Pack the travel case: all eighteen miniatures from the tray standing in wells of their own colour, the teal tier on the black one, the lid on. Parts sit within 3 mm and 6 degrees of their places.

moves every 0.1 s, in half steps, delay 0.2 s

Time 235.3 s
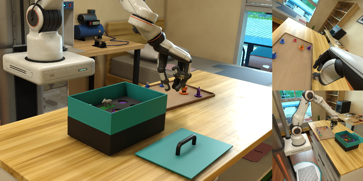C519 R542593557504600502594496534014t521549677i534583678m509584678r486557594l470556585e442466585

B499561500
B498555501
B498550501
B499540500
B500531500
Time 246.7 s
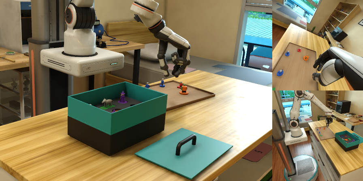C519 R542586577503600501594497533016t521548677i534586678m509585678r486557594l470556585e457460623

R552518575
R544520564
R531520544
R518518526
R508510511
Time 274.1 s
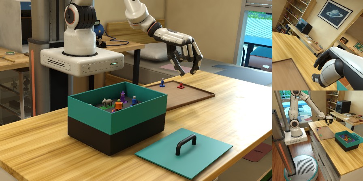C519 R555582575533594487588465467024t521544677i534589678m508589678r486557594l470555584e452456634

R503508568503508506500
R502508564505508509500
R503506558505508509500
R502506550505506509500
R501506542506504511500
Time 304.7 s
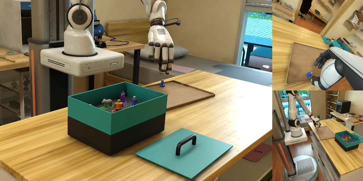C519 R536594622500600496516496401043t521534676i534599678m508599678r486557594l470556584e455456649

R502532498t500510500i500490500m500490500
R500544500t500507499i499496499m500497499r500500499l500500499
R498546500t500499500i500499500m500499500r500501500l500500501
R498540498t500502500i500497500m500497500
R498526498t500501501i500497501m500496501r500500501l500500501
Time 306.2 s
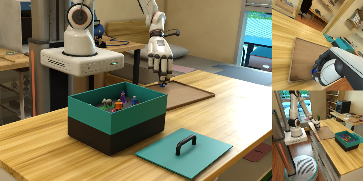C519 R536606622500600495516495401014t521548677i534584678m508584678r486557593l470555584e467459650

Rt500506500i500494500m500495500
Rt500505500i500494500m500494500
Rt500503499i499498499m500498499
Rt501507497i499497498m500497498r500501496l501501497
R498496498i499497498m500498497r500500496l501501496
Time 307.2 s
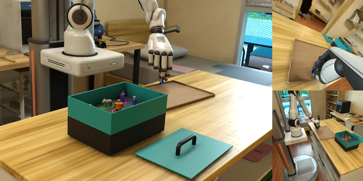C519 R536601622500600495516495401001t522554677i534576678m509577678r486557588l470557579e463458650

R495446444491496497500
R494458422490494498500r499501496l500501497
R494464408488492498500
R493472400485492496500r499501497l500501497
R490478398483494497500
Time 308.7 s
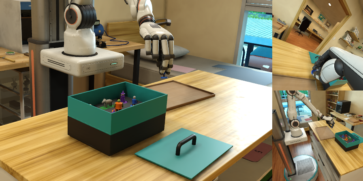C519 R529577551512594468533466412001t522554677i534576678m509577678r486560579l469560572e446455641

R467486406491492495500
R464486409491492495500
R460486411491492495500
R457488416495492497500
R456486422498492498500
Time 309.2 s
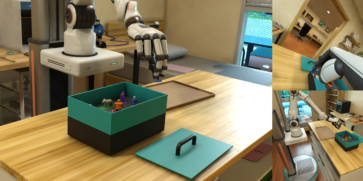C519 R520573525518591462539458418001t522554677i534576678m509577678r486560579l469560572e448456634

R452488426498492498500
R453488432498492500500
R457488442502492502500
R460486450505494503500
R460486454507494503500
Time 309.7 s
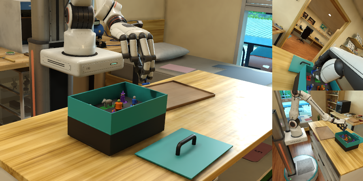C519 R508570504522590463546457422001t522554677i534576678m509577678r486560579l469560572e447458624

R463488459507494505500
R466492465507496507500
R469490468507496507500
R469490468509496507500
R469490468509496507500
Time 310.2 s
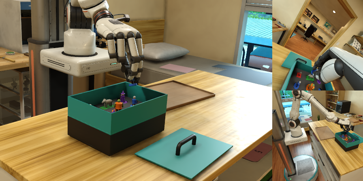C519 R498568493520594471552465422001t522554677i534576678m509577678r486560579l469560572e445459617

R467494469511496508500
R467494467511494508500
R467496469512494510500
R465498467514496510500
R460504464516496512500
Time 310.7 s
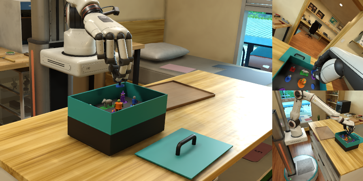C519 R489567485514597482558477422001t522554677i534576678m509577678r486560579l469560572e443462610

R457512460517494516500
R467520471512496512500
R482524487507498507500
R493514497
hold
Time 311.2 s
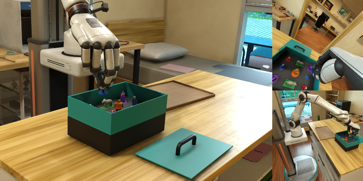C519 R479571476504600497563495423001t522554677i534576678m509577678r486560579l469560572e442469597

hold
hold
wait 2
R499498504
R499498506
hold
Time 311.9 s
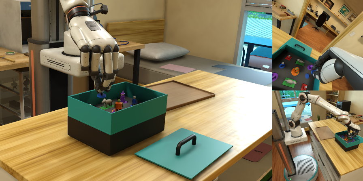C519 R478572476503600497563496423001t522554677i534576678m509577678r486560579l469560572e442471596

R501496504
hold
hold
R500512502
R503528504
R503544504
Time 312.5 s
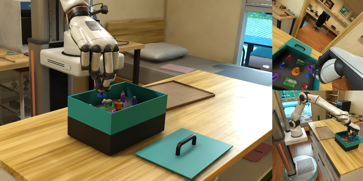C519 R478572476503600497563496423001t522554677i534576678m509577678r486560579l469560572e442470596

R500550502
R500548502
R500536502
R499522504
R499514504
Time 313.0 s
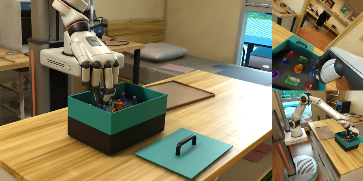C519 R479584476503600497563496423001t522554677i534576678m509577678r486560579l469560572e443473592

R498512502
R500512502
hold
hold
hold
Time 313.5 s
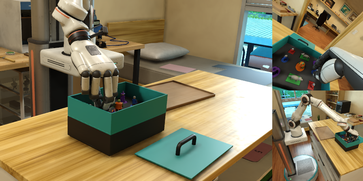C519 R479589476503600497563496423001t522554677i534576678m509577678r486560579l469560572e443475590

hold
Ri499496499m500496498r500501500
Rt500505498i499499499m500499498r500499502l501499502
Rt500500499i500504499m500504499r500497509l501497506
Rt500496500i500507500m500506500r500498508l502495509
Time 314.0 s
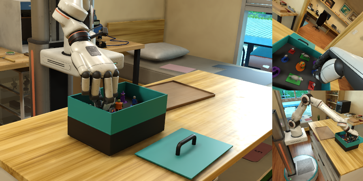C519 R479589476503600497563496423001t522554677i534576678m509577678r486561579l469560572e443475590

Rt500495500i500507500m500506500r500498511l501497509
Rt500495501m500505501
Rt500498500m500502500r500499504l500501504
Ri499500500r500500502
R499496504i500499500m500499500
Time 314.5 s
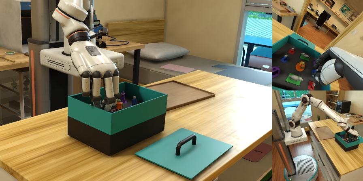C519 R479589476503600497563496423014t521549677i534584678m509584678r486557593l470555583e443475590

R499482504
R500464502
R504444501
R512432500500498500500
R530436497500496500500
R548454495502496500500
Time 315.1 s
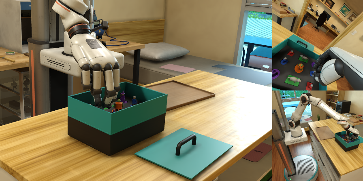C519 R479583476503600497563495423013t522549676i534583678m509584678r486557594l470556585e443473593

R569478491502494502500
R587496487502492502500
R597510485500490502500
R597514485500490500500
R595516487500492500500
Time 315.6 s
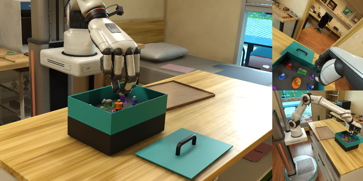C519 R494573474502600498567497426013t522549676i534583678m509584678r486557594l470556585e448475591

R597516487500490500500
R597516487498490500500
R597518485498490498500
R593524486500492498500
R585534489500492500500
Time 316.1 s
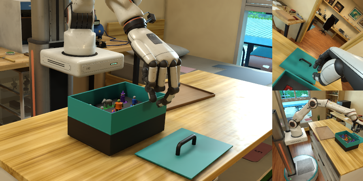C519 R521578469500600500574500433013t522549676i534583678m509584678r486557594l470556585e460487582

R569546491
R547552493498496498500
R524544496
R508532499
R500516500
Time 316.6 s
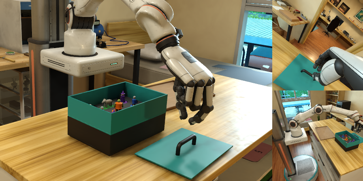C519 R542589465499600501578501438013t522549676i534583678m509584678r486557594l470556585e471505574

R498504502500500498500
hold
hold
hold
hold
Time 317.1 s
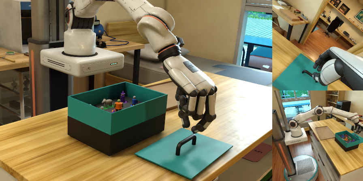C519 R544593465500600500578500438013t522549676i534583678m509584678r486557594l470556585e472507573

R496498501
hold
hold
hold
R498482502t500494500i500506500m500506500
R496464503t500488500i500512500m500512500
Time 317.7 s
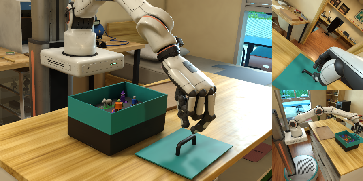C519 R543594465500600500578500438013t522549676i534583678m509584678r486557594l470556585e471507573

R486444502498498498500t500484500i500516500m500516500
R472438504497498496500t500482500i500518500m500517500
R451442508495496495500t500485500i500515500m500515500
R431458511495494493500t500490500
R412470510495494491500
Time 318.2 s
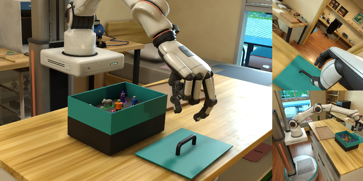C519 R539582465502600498579497439051t521530676i534603678m509603678r486557594l470556585e469501575

R406476510494494489500
R403480511494492489500
R403482511494492489500
R411488512496494490500
R429496511497494492500
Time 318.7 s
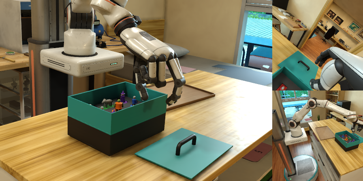C519 R515574467512599491582485445065t521523676i534609678m509610678r486557594l470556585e455485582

R451508508
R472514504500498498500
R488510504
hold
hold
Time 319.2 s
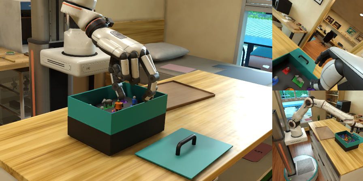C519 R501575469518598488583479448065t521523676i534609678m509610678r486557594l470556585e446481584

R500498502
R500502502
R502516502
R503532504
R501544504
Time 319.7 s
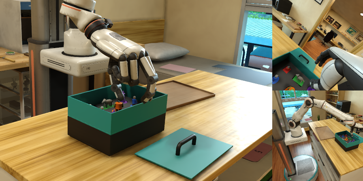C519 R501576469518598489583479448065t521523676i534609678m509610678r486557594l470556585e446481584

R498542502
R498532502
R500522502
R500514502500500500500
R501510504
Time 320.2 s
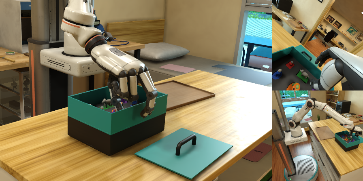C519 R501587469518598489583479449065t521523676i534609678m509610678r486557594l470556585e447485581

R501506506
R504502510
R506502511
R506502511
R504502510
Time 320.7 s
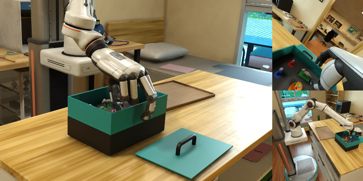C519 R502589470517598489583479448065t520524676i534609678m509610678r486557594l470556585e447485580

R501502508t503499501
R501502506
hold
R500502502t503498500
R498502500
R495500497t503498500
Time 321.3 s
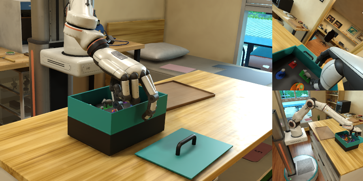C519 R503589471517598489583480449064t520524677i534609678m509610678r486557594l470556585e447485581

R493500495
R493500497
hold
Rt498498500
hold
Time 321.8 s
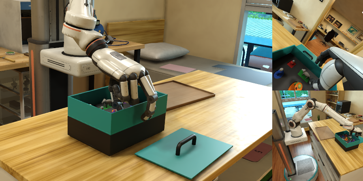C519 R502589469517598489583480448065t524524677i534609678m509610678r486557594l470556585e447486580

Rt497501500i500497500m500497500
R496496501t497508500i500492500m500492500
R495492497t498511500i500488500m500488500
R496482499t499511500i500489500m500489500
R498472500t500503500i500495500m500495500
R498462502t500503500i500497500m500497500
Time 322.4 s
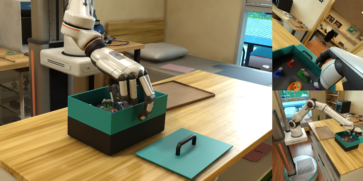C519 R501588469517598489583480448047t521532677i534600678m509600678r486557594l470556585e447486580

R500456502t500499500i499500500m500499500
R504446501t500505499i499497499m500497499r500500499l500500499
R510442502t500502500i500499500m500499500r499500500l501500500
R533454501503502504500t500505499i500498499m500498499r500500499l501500499
R556476497505504507500t501510498i500496499m500495499r500501496l501500497
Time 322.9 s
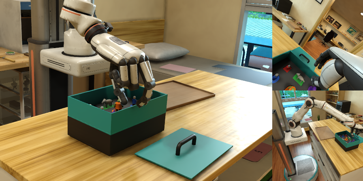C519 R502577468518598489583479448037t521536676i533595677m509595677r486557594l470556584e446482583

R580498494506506511500t500500501i500501500m500501500r500500501l500499500
R596512495506508511500t500497501r500500501l500500501
R606516494506508511500l500500502
R604518494506508511500
R594526494506508511500
